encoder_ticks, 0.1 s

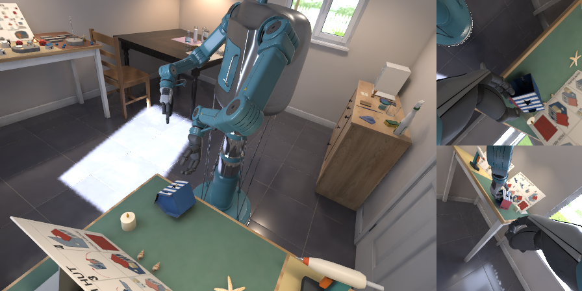R joints 31 24 -57 92 63 -51 -32, 378 1 123, -2 16 -99, 25 96 15, 0, tips 33 78 94, 29 110 121, 5 40 64. L joints 43 44 -99 108 11 -101 -52, 333 355 116, 62 77 -15, 24 0 97, 32, tips 15 -24 124, 24 -70 125, 6 -71 125. Torso joints 500. Base. Camera 427 966 687, -26 -76 -59, -96 22 14
2400,2321,1398,3098,2763,1473,1685,0,33,78,94,29,110,121,5,40,64,2537,2549,924,3275,2174,900,1453,32,15,-24,124,24,-70,125,6,-71,125,500,0,0,2048

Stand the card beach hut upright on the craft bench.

2400,2321,1398,3097,2764,1473,1684,0,33,78,95,29,111,121,5,40,64,2543,2525,857,3241,2151,885,1418,32,15,-24,124,24,-70,125,6,-71,125,501,0,0,2048
